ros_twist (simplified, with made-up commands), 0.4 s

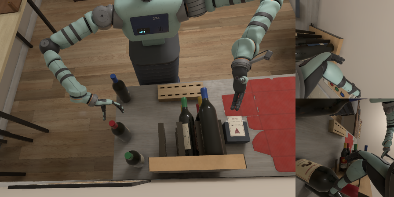R 496 -220 257, 64 25 -73, -40 92 -4, 81, tips 12 -10 103, 18 89 104, 3 89 105. L 560 287 560, 71 -46 53, -60 0 80, 81, tips 12 11 103, 18 -89 104, 3 -89 106. Base. Camera 799 59 1140, -39 -10 -91, 2 99 -12

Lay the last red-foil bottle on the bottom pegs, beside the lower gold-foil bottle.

right_twist: {linear: {x: 0.026, y: -0.022, z: -0.037}, angular: {x: 0.05, y: 0.07, z: -0.06}}
right_gripper: {position: 0.081}
right_thumb: {thumb_x: 0.000, thumb_y: 0.000, thumb_z: 0.000}
right_index: {index_x: 0.000, index_y: 0.000, index_z: 0.000}
right_middle: {middle_x: 0.000, middle_y: 0.000, middle_z: 0.000}
left_twist: {linear: {x: 0.000, y: -0.001, z: 0.000}, angular: {x: 0.00, y: 0.00, z: 0.00}}
left_gripper: {position: 0.081}
left_thumb: {thumb_x: 0.000, thumb_y: 0.000, thumb_z: 0.000}
left_index: {index_x: 0.000, index_y: 0.000, index_z: 0.000}
left_middle: {middle_x: 0.000, middle_y: 0.000, middle_z: 0.000}
cmd_vel: {linear: {x: 0.000, y: 0.000}, angular: {z: 0.000}}
